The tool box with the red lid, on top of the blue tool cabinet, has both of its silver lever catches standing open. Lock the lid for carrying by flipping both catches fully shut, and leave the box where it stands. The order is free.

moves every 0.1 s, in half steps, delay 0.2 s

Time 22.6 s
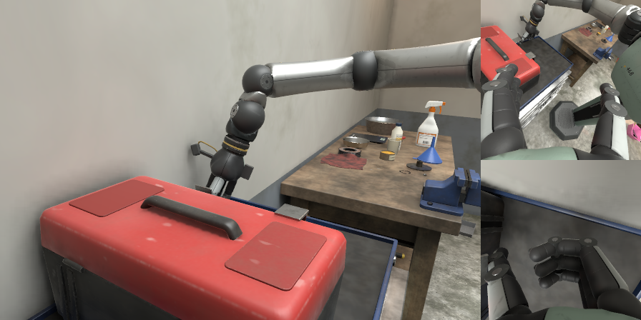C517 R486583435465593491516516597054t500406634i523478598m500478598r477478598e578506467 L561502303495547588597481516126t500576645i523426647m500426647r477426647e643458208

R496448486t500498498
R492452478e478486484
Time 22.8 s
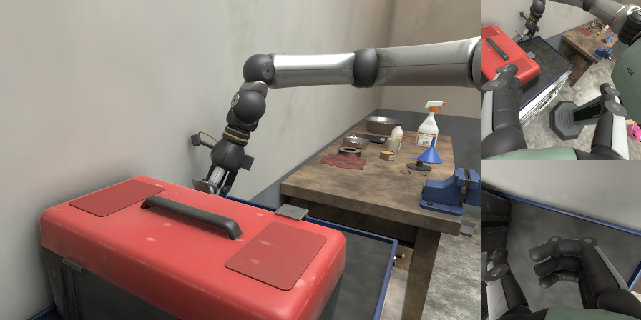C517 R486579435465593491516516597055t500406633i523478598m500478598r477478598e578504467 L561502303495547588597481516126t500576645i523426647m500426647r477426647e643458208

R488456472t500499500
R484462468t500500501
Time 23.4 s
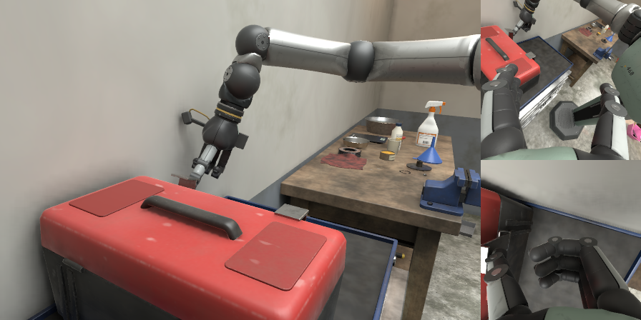C517 R481567426466593490516516597055t500406634i523478598m500478598r477478598e570501461 L561502303495547588597481516126t500576645i523426647m500426647r477426647e643458208

Rt500498498
hold
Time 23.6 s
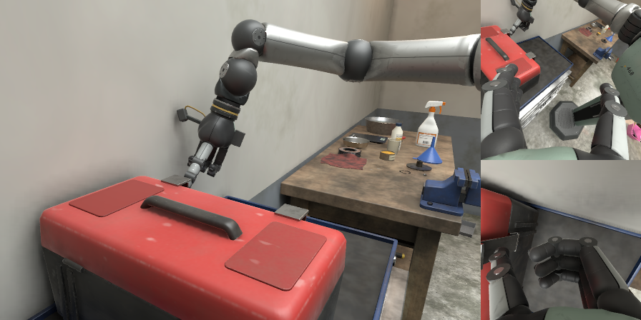C517 R479566424466593490516516597052t500409636i523478598m500478598r477478598e569501460 L561502302495547588597481516126t500576645i523426647m500426647r477426647e643458208

hold
R512486512t500507504i500513523m500513523r500513523
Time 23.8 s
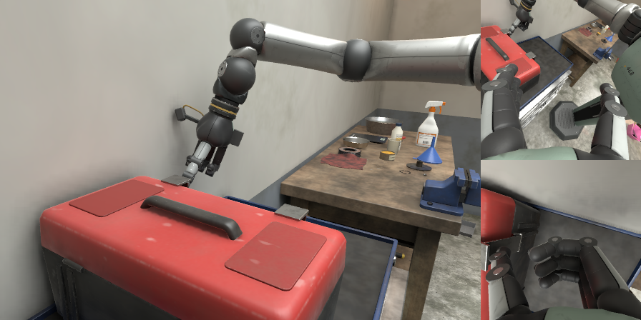C517 R479566424466593490516516597052t500408635i523478598m500478598r477478598e569501460 L561502302495547588597481516126t500576645i523426647m500426647r477426647e643458208

R520468524502500502500t500529511i500569549m500569549r500569549e514482516
R530446530t500536510i500575545m500575545r500575545e524466522 Le494500502
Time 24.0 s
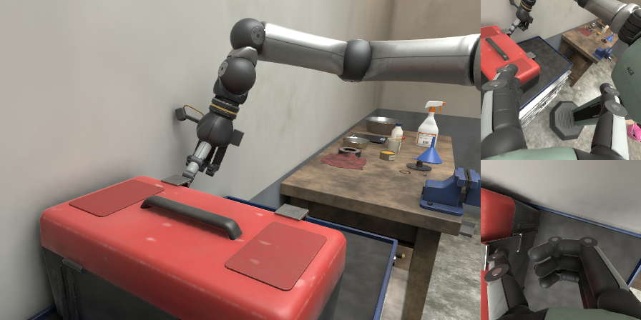C517 R480566424466593490516516597054t500407634i523478598m500478598r477478598e570501461 L561502303495547588597481516126t500576645i523426647m500426647r477426647e643458208

R538430532t500526507i500566525m500566525r500566525e526458524 Le494500502
R540426526t500509502e526460520
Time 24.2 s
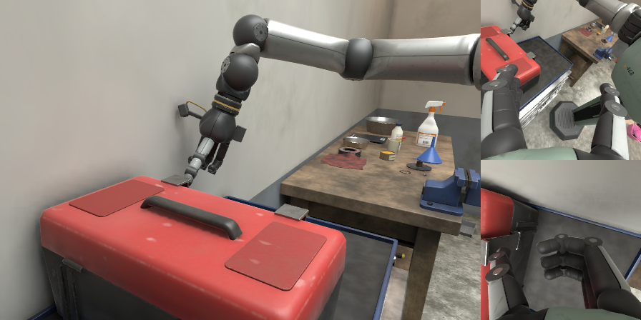C517 R482561427465593491516516597068t500421641i523506636m500506636r477506636e573497464 L561502303495547588597481516126t500576645i523426647m500426647r477426647e643458208

R540426520t500498500i500520499m500520499r500520499e522460514
R536432514502500498500t500492500i500514500m500514500r500514500e522456512
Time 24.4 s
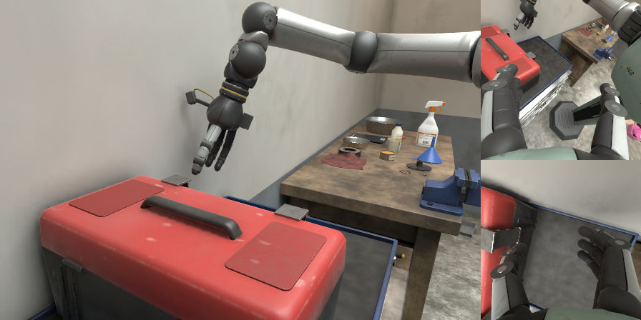C517 R486554430465593491516516597094t500438645i523549647m500549647r477549647e577493466 L561502303495547588597481515126t500576645i523426647m500426647r477426647e643458208

R532440510t500490500i500515500m500515500r500515500e520452508
R530446506502502500500t500491500i500511500m500511500r500511500e520452506
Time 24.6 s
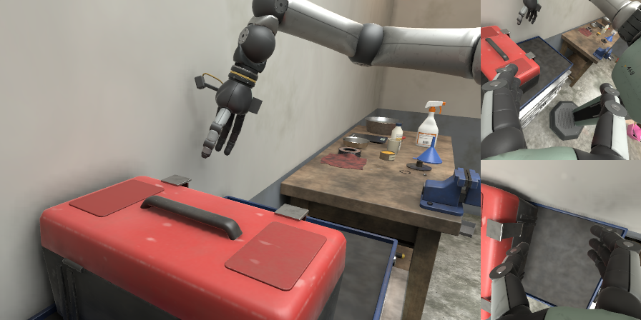C517 R490546432465593490516516597106t500435645i523559647m500559647r477559647e579488468 L562502303495547588597481516126t500576645i523426647m500426647r477426647e643458208

R530450506t500494500i500508500m500508500r500508500e522454506
R530456504e520458504
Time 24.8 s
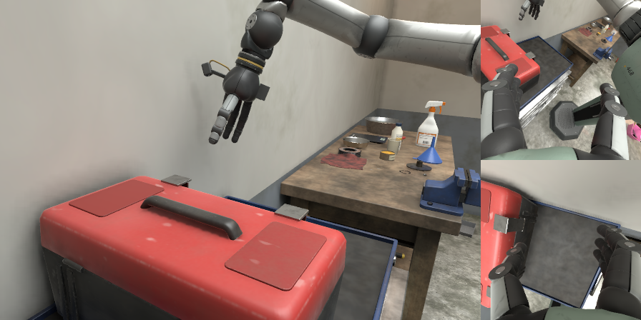C517 R493541432465593490516516597122t500429645i523568647m500568647r477568647e582483469 L561502303495547588597481515126t500576645i523426647m500426647r477426647e643458208

R522468502e512470500
R512486500502500500500
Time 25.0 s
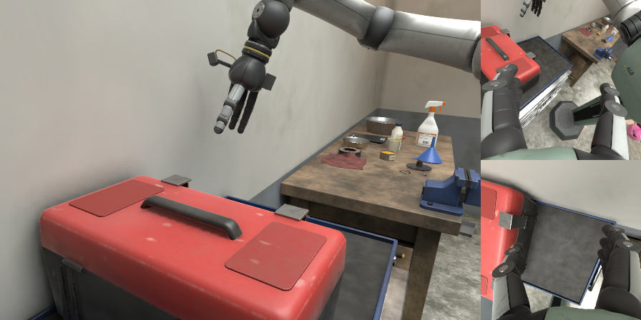C517 R496536432465593490516516597126t500425645i523574647m500574647r477574647e585479470 L561502303495547588597481515126t500576645i523426647m500426647r477426647e643458208

hold
hold
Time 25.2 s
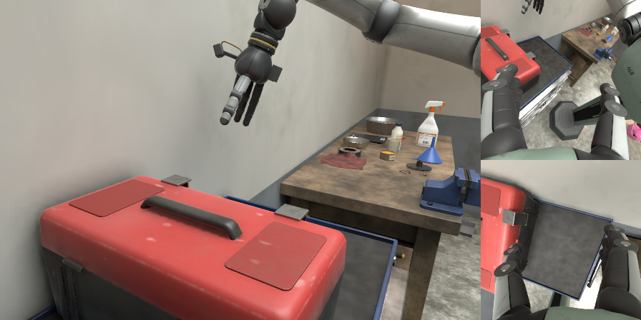C517 R498533432465593490516516597126t500425645i523574647m500574647r477574647e586478470 L562502303495547588597481515126t500576645i523426647m500426647r477426647e643458208

hold
hold
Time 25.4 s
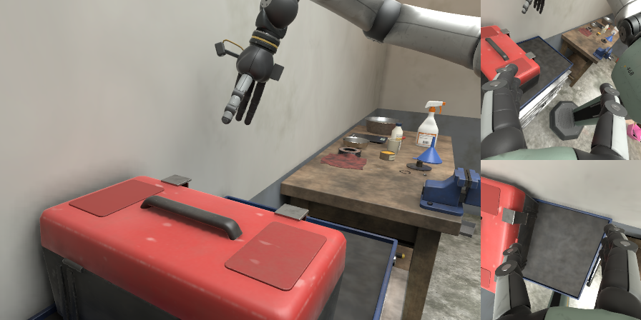C517 R498533432465593491516516597126t500425645i523574647m500574647r477574647e586478470 L561502303495547588597481516126t500576645i523426647m500426647r477426647e643458208

hold
hold
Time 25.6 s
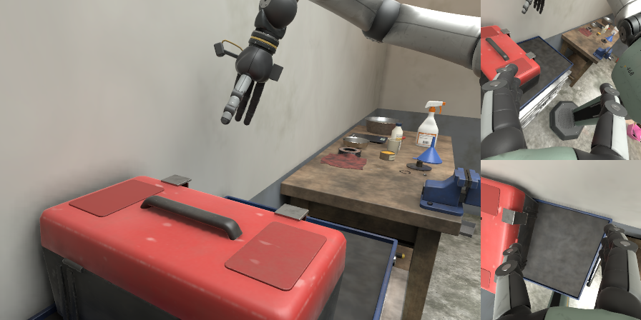C517 R498533432465593491516516597126t500424645i523574647m500574647r477574647e586478470 L561502303495547588597481516126t500576645i523426647m500426647r477426647e643458208

hold
hold
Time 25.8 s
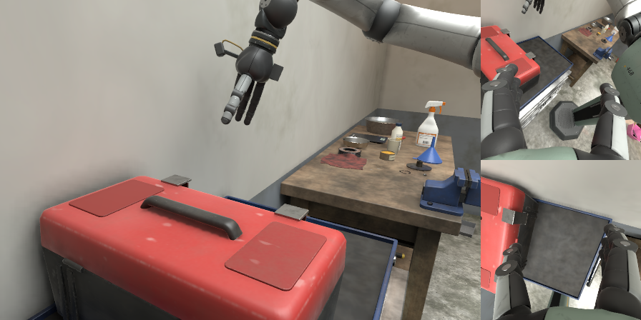C517 R498533432465593491516516597126t500424645i523574647m500574647r477574647e586478470 L562502303495547588597481516126t500576645i523426647m500426647r477426647e643458208

hold
hold
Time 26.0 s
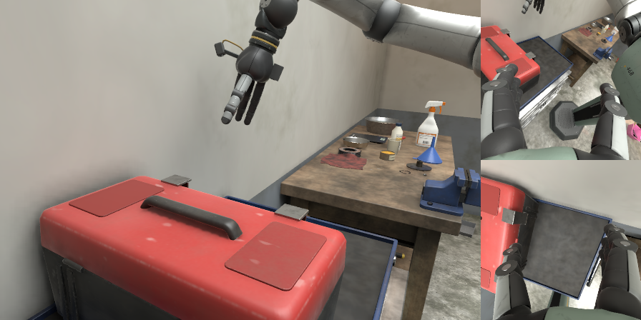C517 R498533432465593491516516597126t500424645i523574647m500574647r477574647e586478470 L561502303495547588597481516126t500576645i523426647m500426647r477426647e643458208

hold
hold
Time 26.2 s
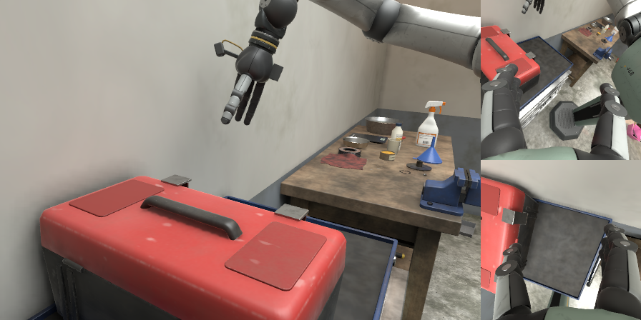C517 R498533432465593491516516597126t500424645i523574647m500574647r477574647e586478470 L561502303495547588597481516126t500576645i523426647m500426647r477426647e643458208

hold
hold
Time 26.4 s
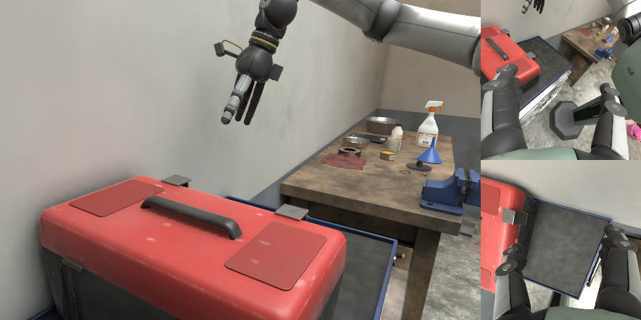C517 R498533432465593491516516597126t500424645i523574647m500574647r477574647e586478470 L561502303495547588597481516126t500576645i523426647m500426647r477426647e643458208

done
